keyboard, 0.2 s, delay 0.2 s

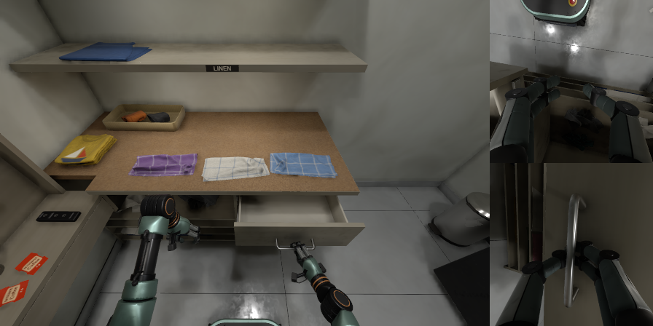R 206 778 290, -28 37 89, -11 -93 36, 0, tips 0 -4 144, 12 2 144, -12 -1 144. L -214 694 285, 14 99 1, -99 14 -8, 34, tips 0 26 145, 12 -25 147, -12 -25 147. Base. Head 0 45. Camera 1430, 0 71 70, 100 0 0

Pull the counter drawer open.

R> s8
